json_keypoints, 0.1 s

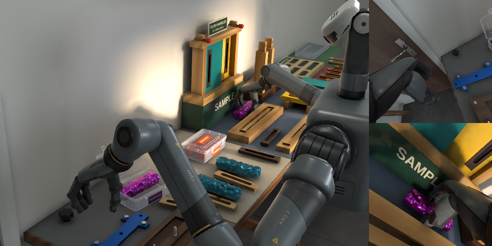R 535 -676 31, 14 -1 -99, 99 -8 14, 42, tips 17 16 124, 26 75 124, 6 74 124, -15 72 121. L 512 416 194, -1 0 -100, -99 -14 1, 48, tips 17 -14 124, 26 -79 125, 6 -79 124, -15 -79 121. Base. Camera -67 1209 826, 39 -83 -41, -90 -43 2
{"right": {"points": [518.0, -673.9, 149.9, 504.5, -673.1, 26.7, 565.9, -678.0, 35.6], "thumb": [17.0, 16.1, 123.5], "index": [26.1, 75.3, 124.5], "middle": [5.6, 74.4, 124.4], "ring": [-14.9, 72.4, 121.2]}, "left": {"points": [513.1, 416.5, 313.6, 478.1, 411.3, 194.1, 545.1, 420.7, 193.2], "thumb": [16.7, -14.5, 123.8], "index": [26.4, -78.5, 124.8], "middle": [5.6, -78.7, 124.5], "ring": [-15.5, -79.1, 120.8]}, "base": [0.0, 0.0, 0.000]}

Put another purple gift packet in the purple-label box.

{"right": {"points": [518.5, -674.0, 150.8, 512.9, -673.9, 28.8, 557.5, -677.3, 35.1], "thumb": [18.0, 29.1, 121.5], "index": [26.1, 70.3, 123.5], "middle": [5.6, 72.4, 124.8], "ring": [-14.8, 71.4, 121.2]}, "left": {"points": [513.5, 416.4, 313.5, 478.5, 411.3, 194.0, 545.4, 420.6, 193.1], "thumb": [16.8, -14.4, 123.9], "index": [26.0, -78.6, 124.8], "middle": [5.6, -78.8, 124.5], "ring": [-15.0, -78.7, 120.9]}}
